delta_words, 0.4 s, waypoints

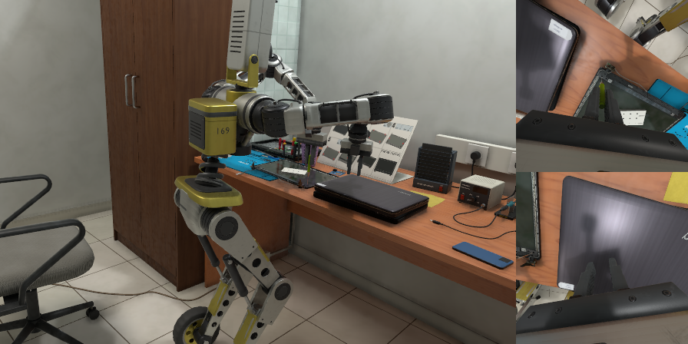R 384 463 1588, 2 100 5, 93 0 -37, 26. L 226 457 1691, -2 100 2, -85 -3 52, 10. Base. Camera 1320, 1 29 96, 100 -4 0

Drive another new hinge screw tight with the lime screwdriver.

R right 0 L right 1 tipaway 1 ccw 55 tipright 1 close 10 B500500500
